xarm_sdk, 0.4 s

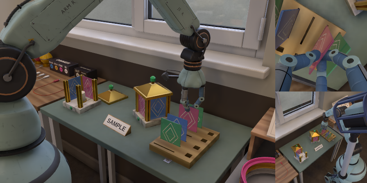R 512 -171 113, 0 0 -100, 100 1 0, 1, tips 0 -9 146, 7 5 147, -7 5 147. Base. Camera -244 -576 547, 69 60 -41, 65 -76 -1
arm.set_servo_cartesian([511.6, -170.9, 113.1, 179.8, 0.0, 90.3])
arm.set_gripper_position(8)
arm.move_thumb(0.0, -9.1, 146.0)
arm.move_index(7.0, 5.0, 147.0)
arm.move_middle(-6.9, 4.8, 146.5)
base.move(0.0, 0.0, 0.0)

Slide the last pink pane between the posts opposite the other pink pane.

arm.set_servo_cartesian([507.0, -158.5, 184.5, 179.8, 0.0, 90.3])
arm.set_gripper_position(0)
arm.move_thumb(0.0, 2.6, 139.1)
arm.move_index(3.9, -1.1, 144.3)
arm.move_middle(-4.4, -2.1, 143.7)
base.move(-0.1, 0.0, 0.0)
